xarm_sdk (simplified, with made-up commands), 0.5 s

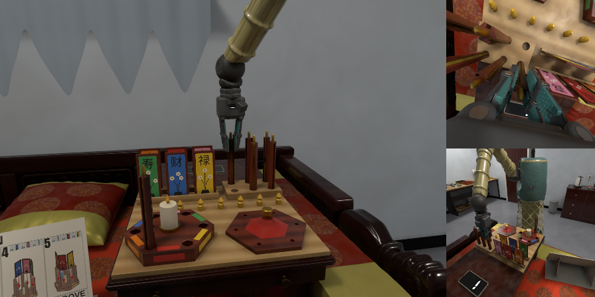R 878 -292 388, 0 0 -100, 41 91 0, 19. Base. Camera 166 191 599, 82 -52 -25, -54 -84 -1
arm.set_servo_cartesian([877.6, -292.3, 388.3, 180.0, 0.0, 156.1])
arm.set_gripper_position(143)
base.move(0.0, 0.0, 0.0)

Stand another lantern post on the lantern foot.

arm.set_servo_cartesian([869.8, -288.8, 440.1, 179.9, 0.0, 156.1])
arm.set_gripper_position(75)
base.move(0.2, 0.0, 0.0)
